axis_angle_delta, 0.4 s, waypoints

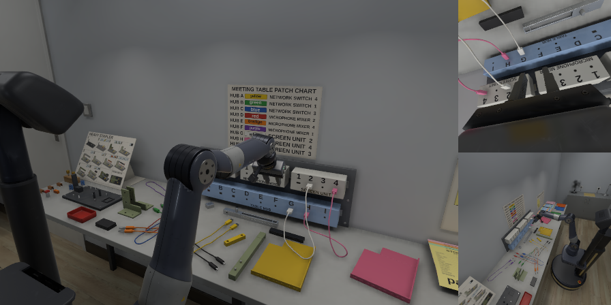R 667 -63 225, 60 0 -80, 0 100 0, 35. Base. Camera -266 -361 640, 85 45 -29, 46 -89 -1

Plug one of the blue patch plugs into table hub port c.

position: 0.0 0.1 0.0; rotation: -0.14 0.93 0.33 0.1
base: -0.3 10.1 0.0
